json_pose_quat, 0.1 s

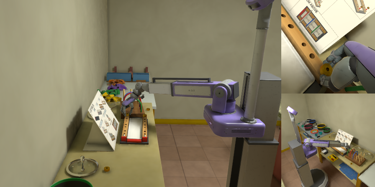R 664 -340 904, 0 0 -100, 94 34 0, 24, tips 14 27 122, 23 66 123, 6 66 123, -8 29 64, -17 31 56. Base. Camera 596 1578 1659, -2 -96 -29, -100 1 2
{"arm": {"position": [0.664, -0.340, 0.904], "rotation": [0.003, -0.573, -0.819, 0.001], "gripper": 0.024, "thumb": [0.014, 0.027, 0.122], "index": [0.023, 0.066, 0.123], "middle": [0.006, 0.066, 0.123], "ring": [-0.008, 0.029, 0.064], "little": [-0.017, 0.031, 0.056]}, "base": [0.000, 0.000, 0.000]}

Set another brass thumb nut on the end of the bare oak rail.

{"arm": {"position": [0.665, -0.340, 0.905], "rotation": [0.001, -0.756, -0.655, 0.004], "gripper": 0.010, "thumb": [0.015, 0.038, 0.119], "index": [0.023, 0.063, 0.122], "middle": [0.006, 0.061, 0.121], "ring": [-0.008, 0.029, 0.062], "little": [-0.016, 0.031, 0.058]}}
